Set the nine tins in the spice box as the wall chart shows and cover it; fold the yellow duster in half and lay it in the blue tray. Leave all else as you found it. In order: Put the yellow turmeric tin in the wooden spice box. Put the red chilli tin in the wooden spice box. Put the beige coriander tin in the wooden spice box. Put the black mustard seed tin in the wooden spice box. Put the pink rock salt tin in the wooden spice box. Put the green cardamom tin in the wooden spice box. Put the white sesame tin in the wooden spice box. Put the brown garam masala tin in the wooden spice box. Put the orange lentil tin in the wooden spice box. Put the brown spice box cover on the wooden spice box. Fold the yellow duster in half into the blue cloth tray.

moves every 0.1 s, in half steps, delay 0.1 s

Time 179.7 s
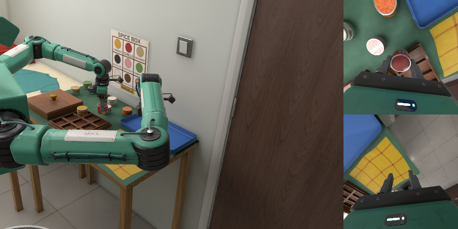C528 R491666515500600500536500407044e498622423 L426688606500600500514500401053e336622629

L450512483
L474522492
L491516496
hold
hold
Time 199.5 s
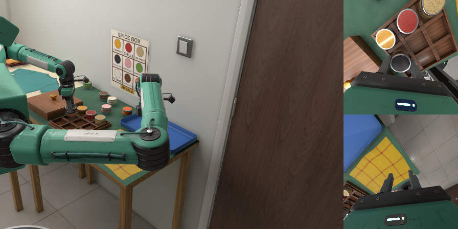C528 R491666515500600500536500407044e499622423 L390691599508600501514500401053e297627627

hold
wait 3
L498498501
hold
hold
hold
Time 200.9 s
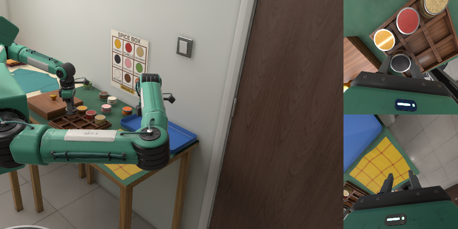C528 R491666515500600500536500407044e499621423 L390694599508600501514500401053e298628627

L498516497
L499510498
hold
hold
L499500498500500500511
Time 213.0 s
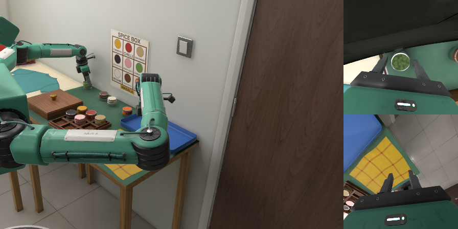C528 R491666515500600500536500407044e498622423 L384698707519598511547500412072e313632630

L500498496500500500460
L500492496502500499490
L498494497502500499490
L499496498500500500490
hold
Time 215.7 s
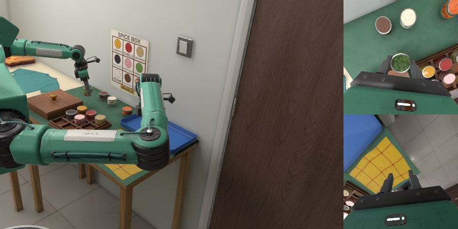C528 R491666515500600500536500407044e499622423 L401682642521597508532501405053e297626626

L528498390497508499500
L528498390500508500500e543492510
L527498389500508500500e552488509
L529498388500510500500e559486509
L528496390497510499500e567488507
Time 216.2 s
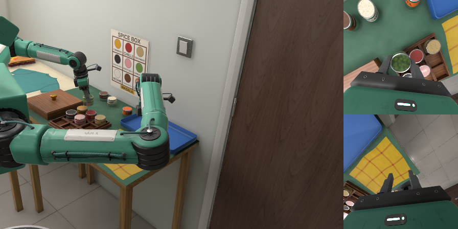C528 R491666515500600500536500407044e498622423 L409682613522597506524501403053e306624628

L528498390497508499500e571486507
L526498394500508500500e579488504
L524500400500508500500e580490501
L520514423e569500499
L512530449499504498500e547506498
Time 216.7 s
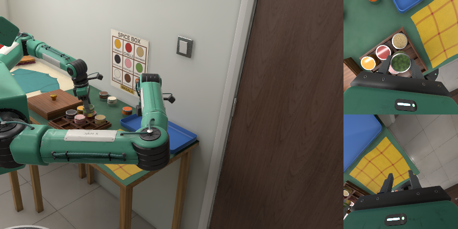C528 R491666515500600500536500407044e498622423 L416682584522597504517501401053e325620630

L504540475e525514499
L499538491e514524501
L497522499e507518500
L497508499500500500500e503506501
Le502498499
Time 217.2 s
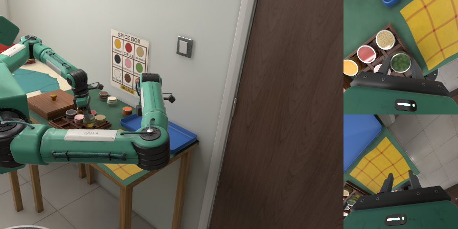C528 R491665515500600500536500407044e499621423 L418691577523597504515500401053e332624630

hold
hold
hold
hold
hold
hold
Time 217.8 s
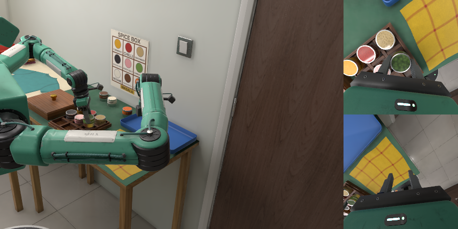C528 R491666515500600500536500407044e498622423 L418691577522597504515500401053e332623630

L498498501
L498500501
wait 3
L500500500
L500504500
L499512498
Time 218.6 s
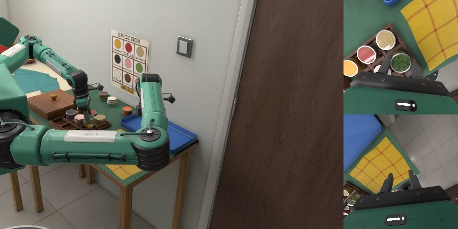C528 R491666515500600500536500407044e498622423 L418692578522597504515500401053e332624630

L499518498
L499520498
L499520498
L497516499
L497508499
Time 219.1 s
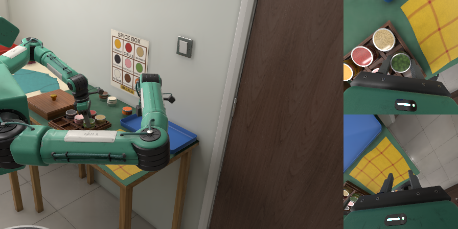C528 R491666515500600500536500407044e498622423 L418697578522597503515500401053e333626630

L499502498
hold
hold
hold
L499498498500500500511
hold
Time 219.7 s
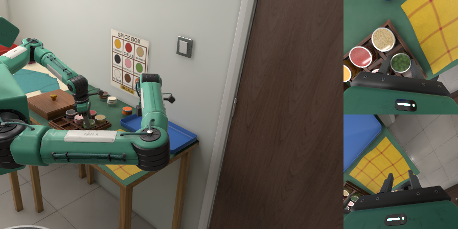C528 R491666515500600500536500407044e498622423 L418698578522597504515500401053e333627630

hold
hold
L497486499
L498466501
L502454511500500500509
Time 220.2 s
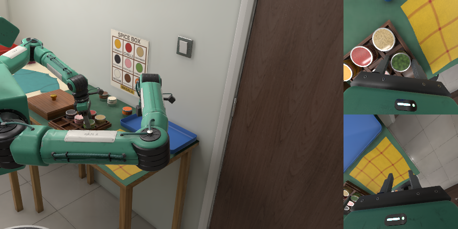C528 R491666515500600500536500407044e498622423 L418696578522597503515500401064e333627630

L504456530499500503500
L509470558499500505500
L513486585500500507500
L516496602499500510500e488494500
L518498608499500510500
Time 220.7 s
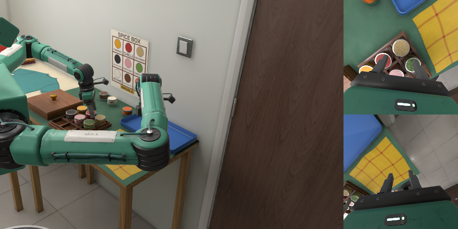C528 R491666515500600500536500407044e498622423 L421688593518598502514500401073e328624630

L519498607501500509500
L518498608501500509500
L518498608500500507500
L518498608500500507500
L518498608501500509500e536498497
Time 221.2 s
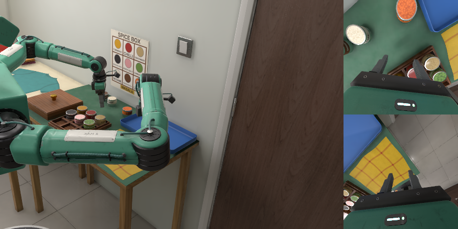C528 R491666515500600500536500407044e498622423 L426688622510600501514499401073e328624630

L518498608501500509500e549496497
L519498603501500509500
L518500596501500509500
L513508576501500506500
L507522547
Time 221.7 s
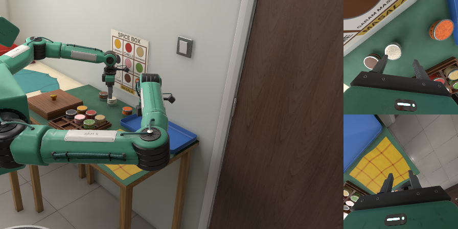C528 R491666515500600500536500407044e498622423 L431688651501600499514499401073e339624629

L502524520
hold
hold
hold
hold
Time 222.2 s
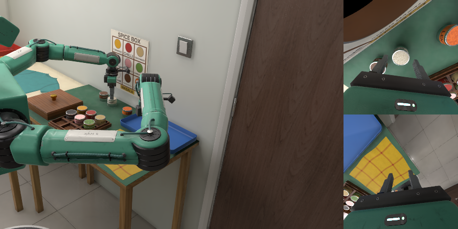C528 R491666515500600500536500407044e498622423 L431692655500600500514500401073e342627629

hold
L499498498
L499506498
L501522497
L501532497
L500534500e518512499
L499524498500498500460
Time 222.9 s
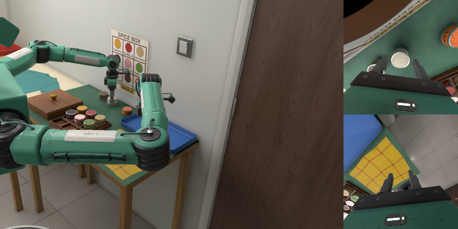C528 R491666515500600500536500407044e498622423 L432696655500600500514500401073e343629629

L499508498500498500460
L499496498500500500460
L499494498500500500460
L499496498500500500490
L499498498500500500490
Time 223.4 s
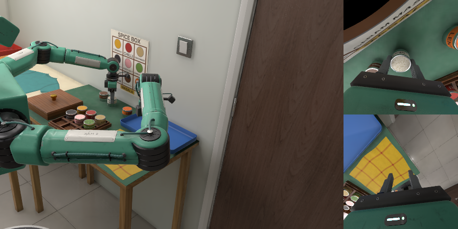C528 R491666515500600500536500407044e498622423 L432700655500600500515500401053e344629629

L499498498500500500490
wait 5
L498496497
hold
hold
L499496498
hold
hold
L499478498
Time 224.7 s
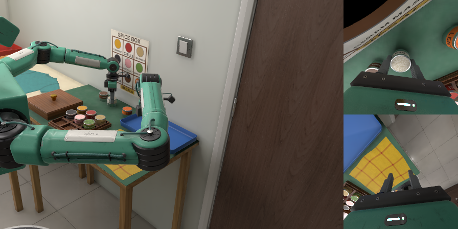C528 R491666515500600500536500407044e498622423 L432699655500600500515500401053e344629629

L499456498
L498432497
L495422491
L485434479
L471458463e469476502
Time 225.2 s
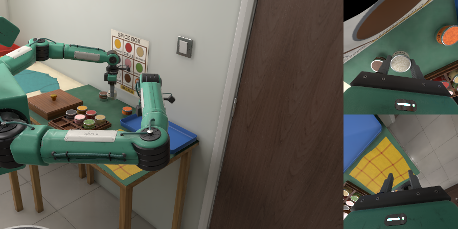C528 R491666515500600500536500407044e498622423 L431687654500600500515500401053e342625629

L455480443
L443492424
L437496417
L436496415e436498501
L436498415e443496499
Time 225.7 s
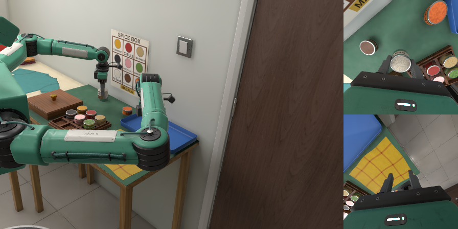C528 R491666515500600500536500407044e498622423 L419682638500600500515500401053e326621630

L437498414
L436500415
L436498415
L436498415
L437498414e461498493
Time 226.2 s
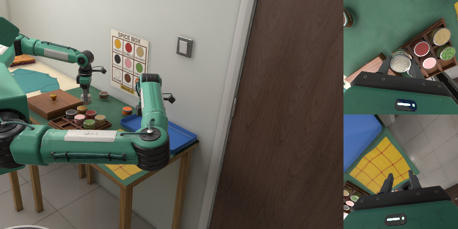C528 R491666515500600500536500407044e498622423 L402682616500600500515500401053e310622629

L437498414
L436498415
L438500418
L443502424
L458516441
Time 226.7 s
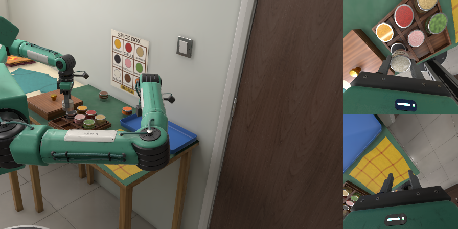C528 R491666515500600500536500407044e499622423 L386682593500600500515500401053e299623627

L473530462
L486538480
L495536491
L498522497
hold
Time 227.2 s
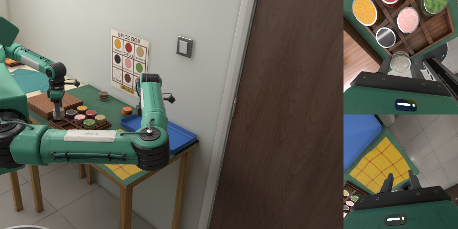C528 R491666515500600500536500407044e498622423 L379690584500600500515500401053e297627626

hold
hold
hold
L502502499
L502506499
L499512498e505496501
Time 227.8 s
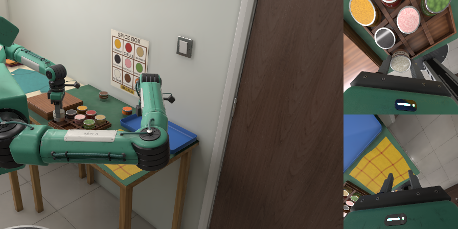C528 R491666515500600500536500407044e498622423 L379692585500600500515500401053e297627627

L499518498
L499522498
L499522498
L499516498
L499510498
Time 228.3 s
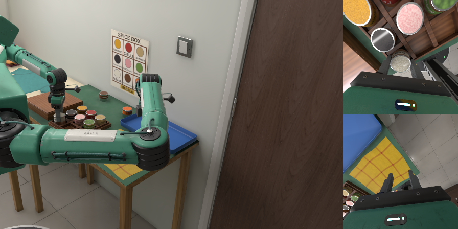C528 R491666515500600500536500407044e499621423 L379697585500600500515500401053e298628627

hold
L499500498
hold
hold
L499498498500500500511
hold
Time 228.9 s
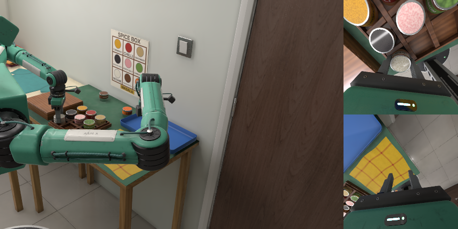C528 R491666515500600500536500407044e499621423 L379699585500600500515500401053e298628627

hold
hold
L499494498
L499478498
L500462500502500499508
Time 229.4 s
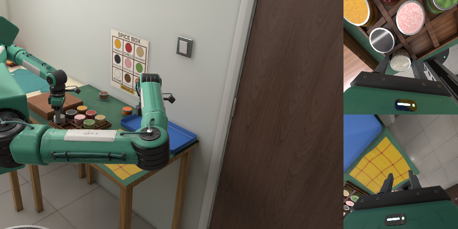C528 R491666515500600500536500407044e499621423 L379698585500600500515500401064e298628627

L506454510
L512456528
L524472556
L534488577501500497500
L539496589e510496501
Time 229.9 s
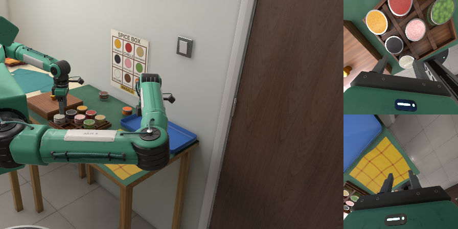C528 R491666515500600500536500407044e499621423 L383688594501600500515500401072e296626626

L541498592501500497500e514494504
L542498594502500496500e519496505
L540498595502500496500e522498506
L540498595e527496507
L542498594501500497500e537498508
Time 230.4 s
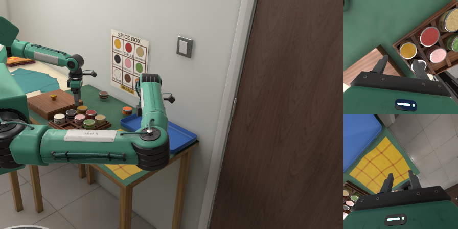C528 R491666515500600500536500407044e499622423 L394688619503600500515500401072e299625627

L543498593502500496500e540500509
L541498592502500496500e542496508
L541498592502500496500
L541498592502500496500
L542498594502500496500
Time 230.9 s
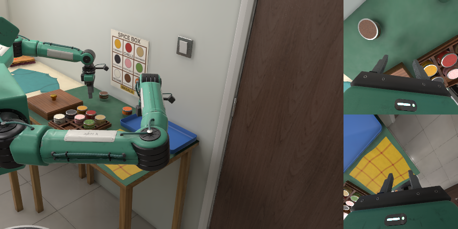C528 R491666515500600500536500407044e498622423 L406688645506600500515499401072e309624629

L542498591
L538500584502500496500e565498503
L535506575
L522516550
L512524523
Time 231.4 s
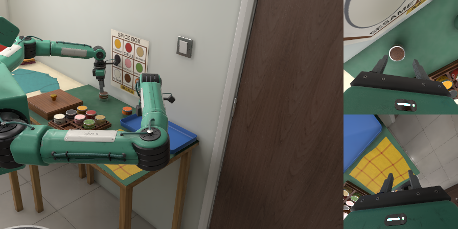C528 R491666515500600500536500407044e498622423 L416689668508600501514499401072e325625630

L504516507
hold
L499498498
hold
hold
L498514497
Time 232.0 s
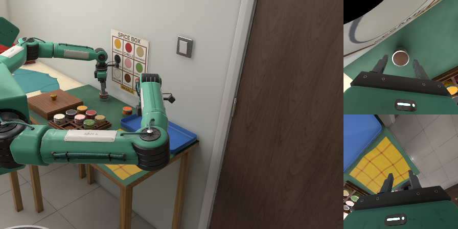C528 R491666515500600500536500407044e498622423 L417692670508600501514500401072e328627630

L498530497
L499536498
L499532498500500500460
L499516498500500500460
L499500498500500500460
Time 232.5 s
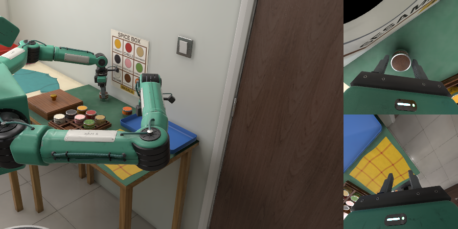C528 R491666515500600500536500407044e498622423 L416700670508600501514500401056e328630630

L499494498500500500490
L500496496501500497490
L500496496501500497490
L499496498500500500500
L499496498
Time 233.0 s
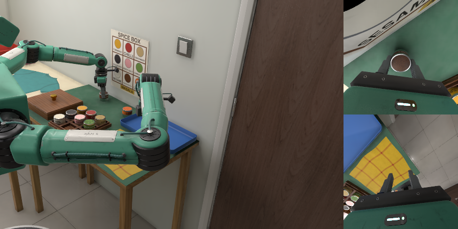C528 R491666515500600500536500407044e498622423 L416699670509600501514500401053e328630630

hold
hold
hold
L499474498
L499450498
L499428494e502472499
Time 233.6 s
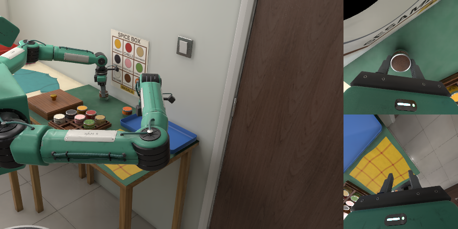C528 R491666515500600500536500407044e498622423 L416696670509600501514500401053e328629630

L499420487e499468498
L493436465e485472498
L485462439
L477484414
L473494395
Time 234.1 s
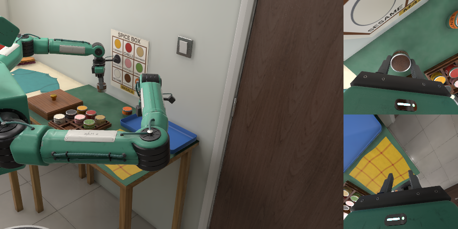C528 R491666515500600500536500407044e498622423 L414682661509600502514500401053e322623630

L471498389
L473496388
L473496388e472494496
L471498389
L472498386
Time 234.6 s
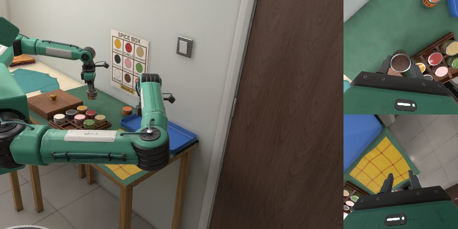C528 R491666515500600500536500407044e498622423 L407682632509600502514501401053e310622629

L472498386
L473500388
L471500389
L470498387e512490500
L472498386
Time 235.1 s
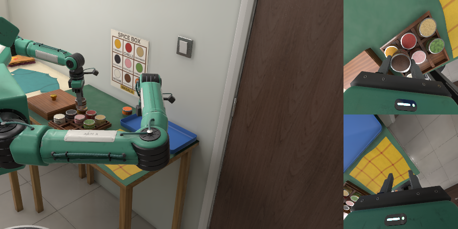C528 R491666515500600500536500407044e498622423 L400682602509600502515501401053e306623628

L473498388
L475502394
L480514419
L487528443
L492538467
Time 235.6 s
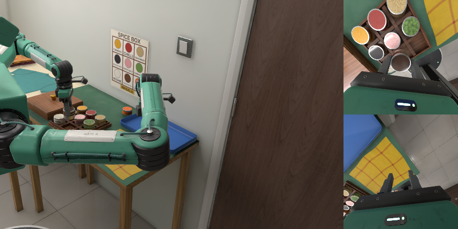C528 R491666515500600500536500407044e498622423 L394684577509600502515501401053e313621629

L496538489e511510503
L496524498
L499506498
hold
hold
hold
